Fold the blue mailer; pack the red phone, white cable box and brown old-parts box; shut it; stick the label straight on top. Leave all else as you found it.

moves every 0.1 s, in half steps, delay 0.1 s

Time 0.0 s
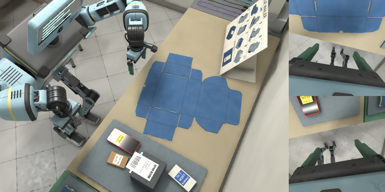C558 R421736358501600499451500413110e344676345 L488738442500600500451500413110e481696519

hold
R500496500 L500496500
R500486500e498484504 L500486500e507510496
R498472501e496468508 L498472501e510510494
R498462501e496458508 L500462500e508500494
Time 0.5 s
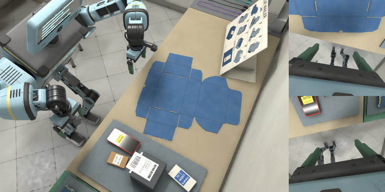C558 R421734358501600499451500413110e344675346 L488736442500600499451500413110e482697518

R500454500499500498500e496454508 L500452500499500498500e504488492
R502448499e496452511 L500448500e501480492
R500452500e498456510 L500454500e499478493
R498458501e500460506 L500460500e499476493
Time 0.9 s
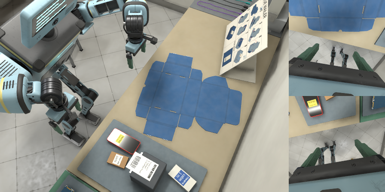C558 R420723358502600499451500413110e343665348 L488725442501600499451499413110e483694517

R500458500e500458506 L499458498e498472494
R500458500e500456506 L500458500e498470494
R500458500e498456507 L500458500e496468495
R500458500e498458507 L500458500e496468495
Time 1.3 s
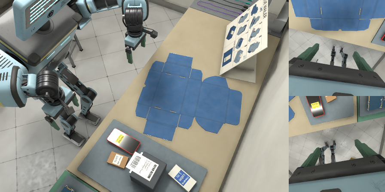C558 R420713358502600499451500413110e343656349 L488716442501600499451499413110e482688516

R500462500e500460506 L500462500e496470495
R500462500e498458504 L500460500e495468497
R500460500e497456505 L500460500e495468497
R500458500e498454507 L500458500e495466497
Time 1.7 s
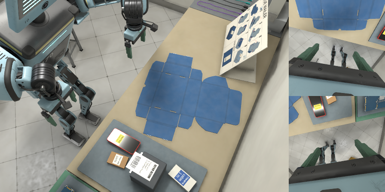C558 R420705358502600499451500413110e343646351 L488706442501600499451499413110e481681515

R500460500e498454507 L500460500e492466496
R500462500e501454507 L500462500e492466496
R502470499e502456506 L500472500e490470498
R502484499e505466503 L502486499e493482498
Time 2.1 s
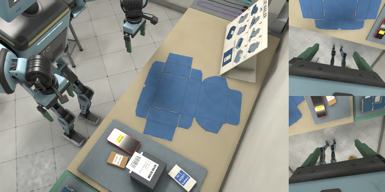C558 R420696359502600499451500413110e343636352 L488698442501600499451499413110e480674514

R502498499501500502500 L502500499501500502500e497500497
R502504499
hold
hold
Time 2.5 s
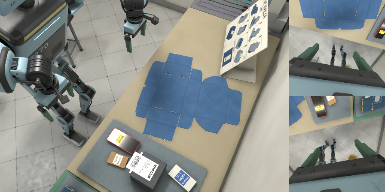C558 R421696358500600500451500413110e344632353 L488698442500600500451500413110e479673514

L498496501
hold
B502502499
B505507498
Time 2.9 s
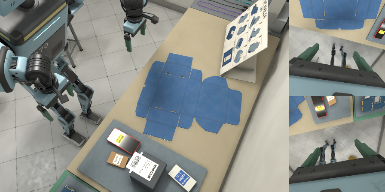C558 R421695358501600500451500413110e344632353 L488697442500600499451500413110e479672514

B508513497
B512518497
B515523496
B518527494
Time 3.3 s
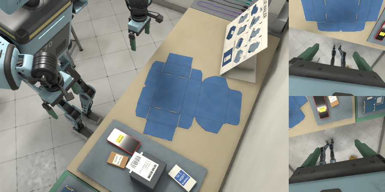C558 R426695361501600500451500413110e348632355 L494697444500600499450500413110e484672515

B521530493
B522533493
B523535493
B524536492
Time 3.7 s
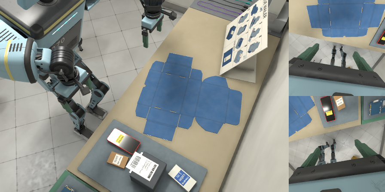C558 R439695367501600500449500414110e360632363 L508697449500600500448500414110e499672520

B524536492
B524535492
B523533493
B521531493
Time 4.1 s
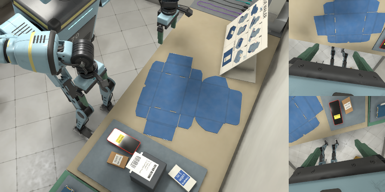C558 R453695373501600499447500415110e374632371 L525697454500600499446500416110e517672525

B519528494
B516524495
B513520496
B510515496
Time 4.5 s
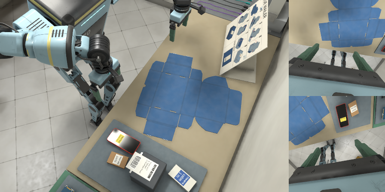C558 R464695378501600499445500416110e386632377 L537698457500600499445499417110e531672528

B507510498
hold
hold
hold
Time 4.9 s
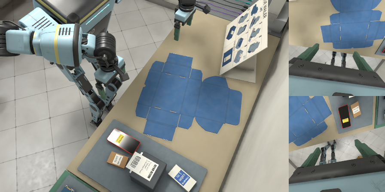C558 R468695379501600499445500417110e390632380 L541698458500600499444499417110e537672530

hold
hold
hold
hold
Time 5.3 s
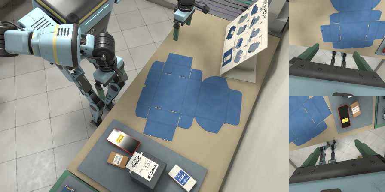C558 R467695379501600499445500417110e390632380 L541697458500600499444500417110e537672530

hold
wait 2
L497502497498498501500
L491504492497496505500
L482506489494494508500
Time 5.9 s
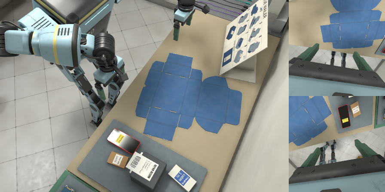C558 R467695379501600499445500417110e390632380 L541697458500600499445499417110e537672530

L479506484491492511500e501500504
L473508481489488515500e501496507
L468508478490484519500e501502504
L461508476488482523500e503508503
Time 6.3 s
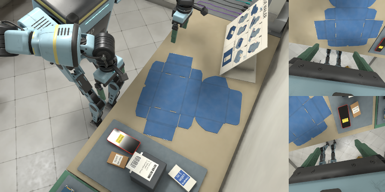C558 R467695379501600499445500417110e390632380 L536699454492599493451489414110e537673531

L455506472486480527500e504510507
L449500470487476532500e504512507
L444498468489472536500e504514507
L439492465488470542500e503510510
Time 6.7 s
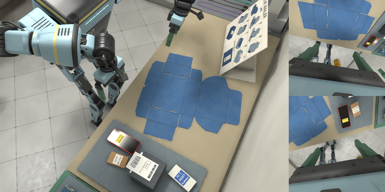C558 R467695379501600499445500417110e390632380 L526700448474595481469474409110e538675531

L437486467492468546500e502508509
L435480466496464554500e503514510
L435470466498460559500e505518512
L439466465505458564500e503516510
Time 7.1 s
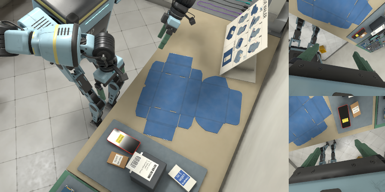C558 R467695379501600499445500417110e390632380 L512697441450580466503463407110e538677533

L445454466510458570500e502512509
L452448468514456575500e503516513
L462446467519456581500e504520515
L476440465524456587500e503518513
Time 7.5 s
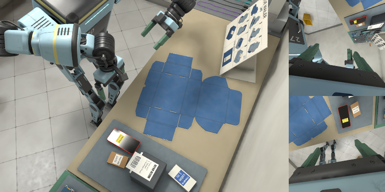C558 R467695379501600499445500417110e390632380 L500688434429551451548484414110e539680536

L491440465531458592500e503518513
L504442465535460596500e503518516
L520452465540460600500e503522516
L537458463541462601500e502518514
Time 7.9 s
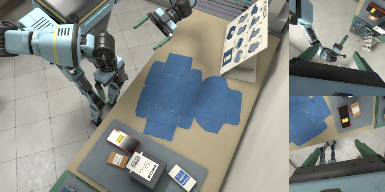C558 R467695379501600499445500417110e390632380 L497675426426512434564543436110e540684538

L553472463542462606500
L564490464545464606500
L572504468544466604500
L575520473541464601500
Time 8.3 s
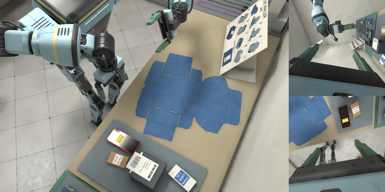C558 R467695379501600499445500417110e390632380 L508669418449487415519595474110e540687541

L575540481542464598500
L575556486540464597500
L570572496541464594500
L562586505541462591500
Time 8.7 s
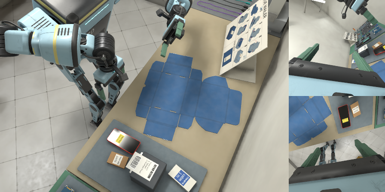C558 R467695379501600499445500417110e390632380 L524676413483490402449586500110e540690544

L553594516539460590500e500506513
L543604526540460587500e500504513
L531608537540458581500e499504511
L519610544541458576500e499506508
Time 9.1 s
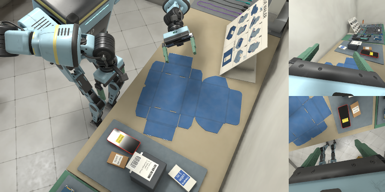C558 R467695379501600499445500417110e390632380 L536697416510519402406533497110e540692547

L508608553540458571500e499506508
L498606562540456566500e499506508
L487596568539458559500e499502508
L480590572540460553500
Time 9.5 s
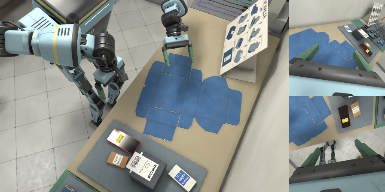C558 R467695379501600499445500417110e390632380 L538721428519555418407485468110e540694549

L477580575539460549500
L474568575538462541500
L468560574538466536500
L470550573536468533500
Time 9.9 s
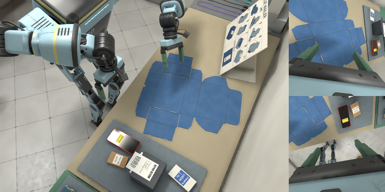C558 R467695379501600499445500417110e390632380 L533739444514581444431467436110e540695551

L470540570533470527500
L472532563531474521500
L473526557528478518500
L476520552526482515500
